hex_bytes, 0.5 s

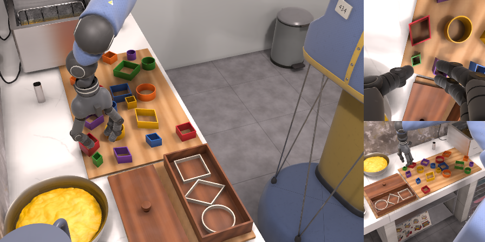R -233 849 878, 4 100 3, 82 -5 56, 39, tips 0 -32 176, 15 30 178, -15 30 178. Base. Camera 958, 0 67 75, 100 0 0

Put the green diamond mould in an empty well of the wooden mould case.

81871A89E8068146A9BC8800800800800800800800800800800800800
